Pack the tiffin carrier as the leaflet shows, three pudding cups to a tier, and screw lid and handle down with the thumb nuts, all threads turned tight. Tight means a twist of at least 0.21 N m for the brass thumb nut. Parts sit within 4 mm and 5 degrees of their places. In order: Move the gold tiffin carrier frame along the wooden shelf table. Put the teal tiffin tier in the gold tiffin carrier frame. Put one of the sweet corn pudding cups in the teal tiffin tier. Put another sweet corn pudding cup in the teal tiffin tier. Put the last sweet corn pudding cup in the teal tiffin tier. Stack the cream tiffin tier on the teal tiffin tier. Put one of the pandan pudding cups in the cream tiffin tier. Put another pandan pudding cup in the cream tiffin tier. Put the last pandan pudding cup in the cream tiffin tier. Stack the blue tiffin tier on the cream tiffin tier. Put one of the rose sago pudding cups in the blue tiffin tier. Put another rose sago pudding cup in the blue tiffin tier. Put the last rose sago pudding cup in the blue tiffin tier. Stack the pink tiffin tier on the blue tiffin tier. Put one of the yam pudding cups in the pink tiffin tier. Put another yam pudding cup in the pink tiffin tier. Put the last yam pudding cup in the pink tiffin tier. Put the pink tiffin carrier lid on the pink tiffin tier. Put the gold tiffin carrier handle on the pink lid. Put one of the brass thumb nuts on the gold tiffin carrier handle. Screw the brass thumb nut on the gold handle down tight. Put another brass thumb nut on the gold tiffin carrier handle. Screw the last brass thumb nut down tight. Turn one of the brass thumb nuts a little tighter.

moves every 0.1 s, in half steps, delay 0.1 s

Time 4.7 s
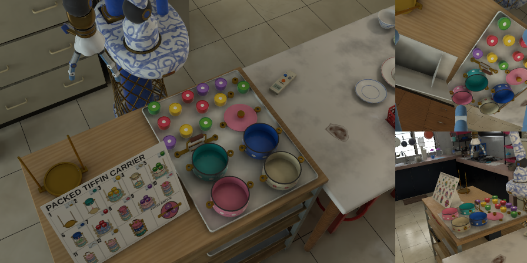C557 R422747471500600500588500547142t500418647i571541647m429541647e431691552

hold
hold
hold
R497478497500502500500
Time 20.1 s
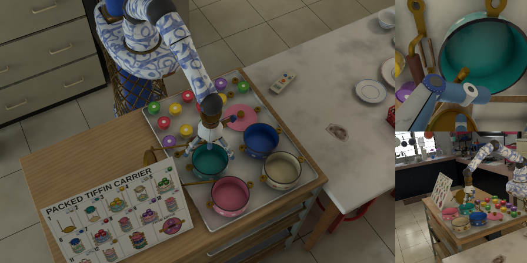C557 R512831453500600500494500400129t500527615i582548640m417548640e472724510

hold
R498500499
R500502500
R499512502
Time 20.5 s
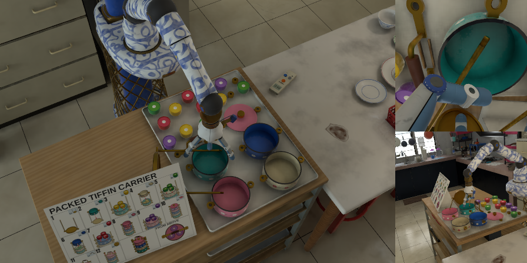C557 R511831453500600500494500400130t500528614i582548640m417548640e472724510

R501524502
R501532502
R501536504
R499532504
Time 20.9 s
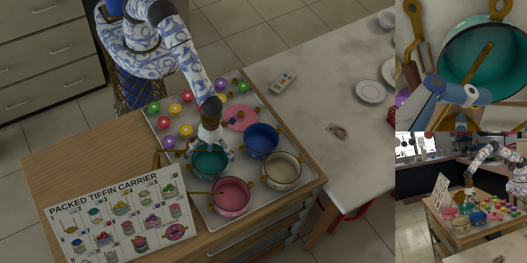C557 R512837453500600500494500400130t500528614i582548640m417548640e473727508

R499526502
R500516500
hold
hold
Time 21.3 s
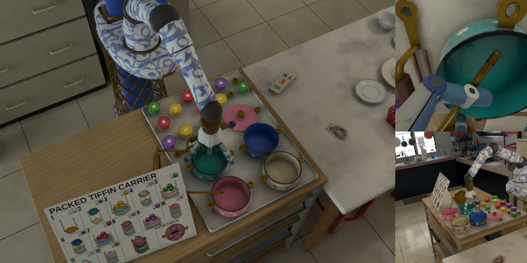C557 R512841454500600500494500400130t500528614i582548640m417548640e474729507

hold
hold
hold
Ri489493507m510494506
Ri490494505m508496504
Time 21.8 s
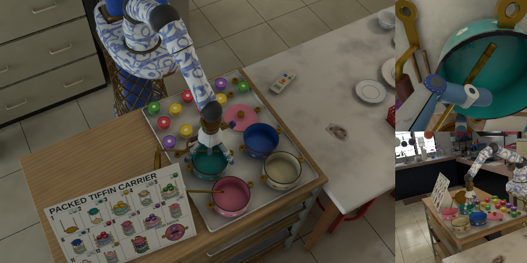C557 R512841454500600500494500400130t500528614i582548640m417548640e474729507

Rm507496503
Ri493497502m504498501
Ri491496503m506497502
Rt500500499i488495504m509496503
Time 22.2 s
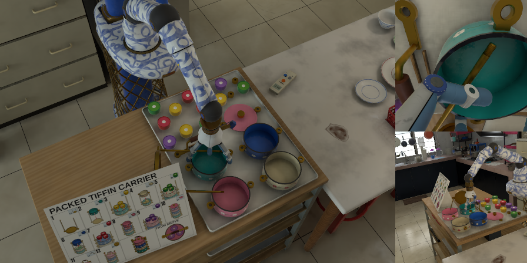C557 R512841454500600500494500400118t500528615i574542644m424543643e474729507

Ri485494505m512496504
Ri482494505
Ri481495505m511497504
Ri482497505
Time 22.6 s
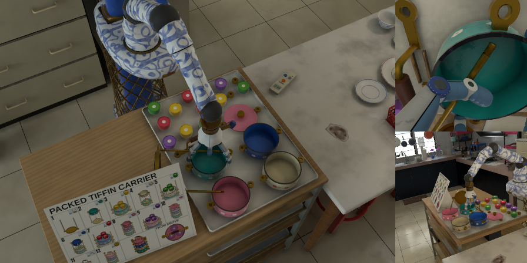C557 R512841454500600500494500400115t500528614i572539645m425541644e474729507

hold
hold
R500478500
R498452501
R490422499500502500500
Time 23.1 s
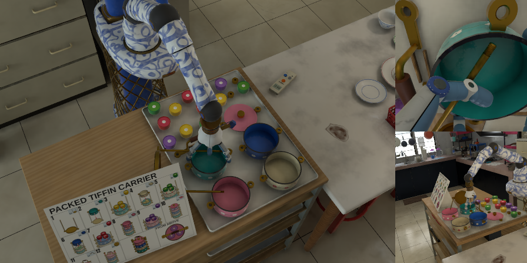C557 R512838454500600500494500400114t500528613i571539645m423540643e473726508

R478400498
R465390500499504502500
R454390508499508502500
R447398512501510502500
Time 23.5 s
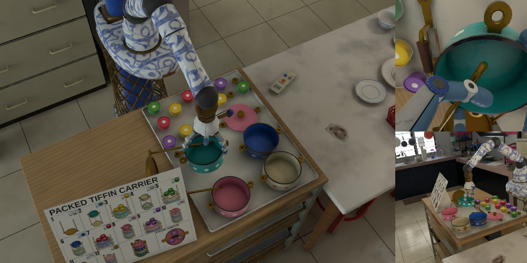C557 R506817454501600499492499400101t500528614i559538649m432539647e466714516

R442402514502510501500
R439402516502510501500
R437400515502510501500
R435404517502510501500
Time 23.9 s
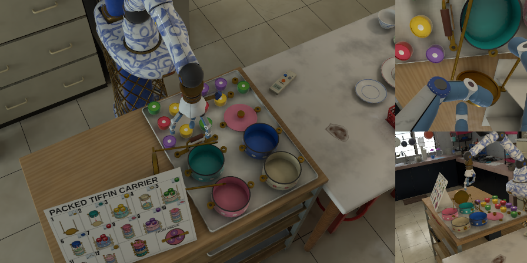C557 R493795457501600499484499401097t500528613i555537650m435538648e457703527

R429410517501510502500
R415424519501512502500
R404442522502514501500
R393462523502514501500
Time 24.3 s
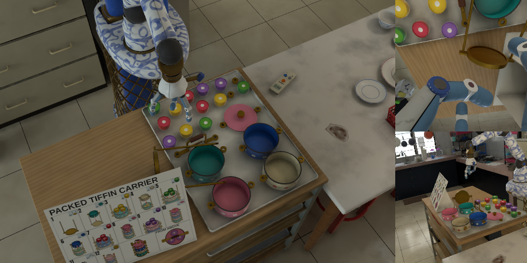C557 R479779460501600499477499403097t500528613i555537650m435538648e451697536

R388478522502514501500
R386494521502514501500
R393510519501514502500
R423542513501510502500
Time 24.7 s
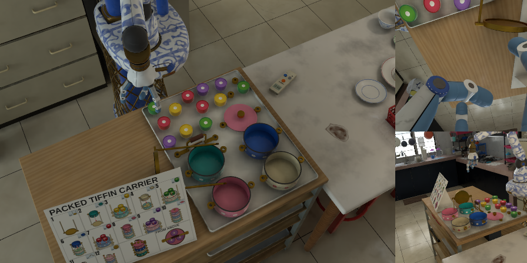C557 R452773465501600499466500406097t500528613i555537650m435538648e443692546

R458568507
R485568502
R496550501
R499526502
